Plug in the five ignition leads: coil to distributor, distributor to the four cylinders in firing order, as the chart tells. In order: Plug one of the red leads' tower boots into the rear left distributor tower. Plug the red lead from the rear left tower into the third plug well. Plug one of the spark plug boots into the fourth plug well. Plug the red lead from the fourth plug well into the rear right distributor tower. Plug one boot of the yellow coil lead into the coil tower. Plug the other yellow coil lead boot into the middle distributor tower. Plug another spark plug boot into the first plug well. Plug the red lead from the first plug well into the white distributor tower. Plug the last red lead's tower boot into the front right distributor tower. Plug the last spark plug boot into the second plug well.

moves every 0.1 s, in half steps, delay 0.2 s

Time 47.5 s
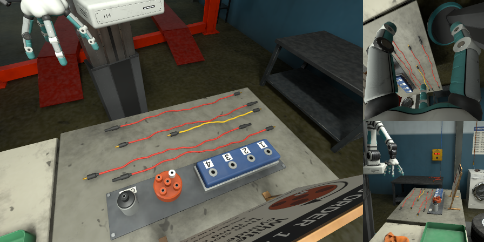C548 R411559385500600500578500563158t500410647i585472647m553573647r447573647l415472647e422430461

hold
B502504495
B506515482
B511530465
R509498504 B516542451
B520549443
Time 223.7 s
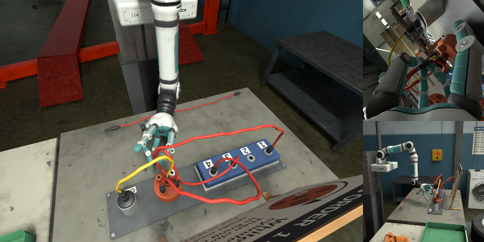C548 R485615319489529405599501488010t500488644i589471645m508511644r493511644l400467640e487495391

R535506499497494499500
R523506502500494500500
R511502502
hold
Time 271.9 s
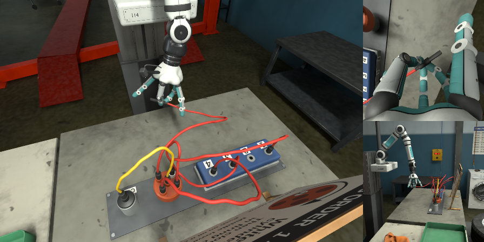C548 R486607379475594475529532590010t500488644i598469642m507510645r492511644l410471645e486452421

R608492498464522488500
R607492496462522481500
R607494493462524474500
R607498486462524470500
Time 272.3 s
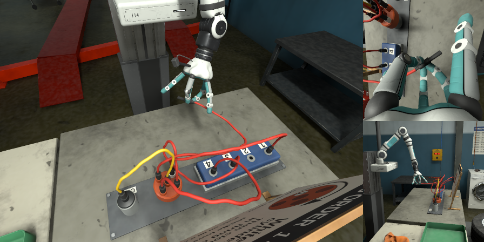C548 R512604377474586456544551573010t500488644i598469642m507510645r492511644l410471645e502455429

R605502478461526465500
R599508465464528462500
R591512454467528459500
R580520439469528458500
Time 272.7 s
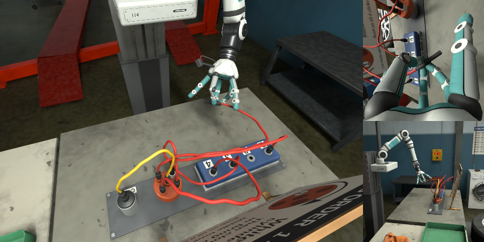C548 R539604373482573434571556543010t500488644i598469642m507510645r492511644l410471645e518466434

R572526428469530458500
R560534416470528457500
R551540413474526460500
R533540417483518473500
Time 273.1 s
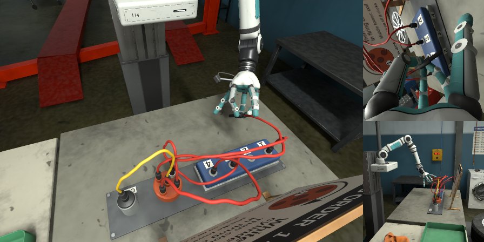C548 R556608361486563423590540517010t500488644i598469642m508510645r492511644l410471645e525477432

R515538431491508487500
R505534452
R501528471
R499516487
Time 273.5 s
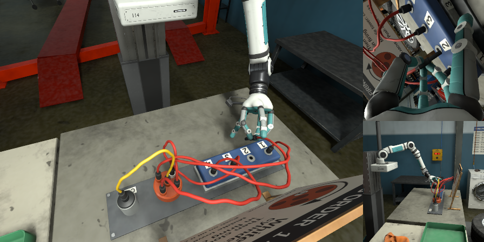C548 R565618342487555417598521499010t500488644i598469642m508510645r493511644l410471645e528498423

hold
hold
hold
hold
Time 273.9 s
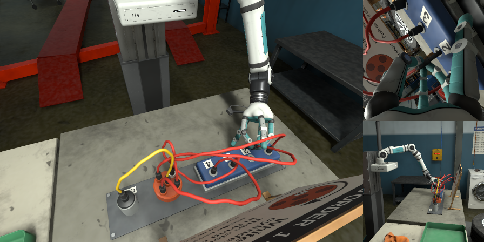C548 R565621339488555417598521499010t500488644i598469642m508510645r493511644l410471645e528500422

hold
hold
R496496500
hold
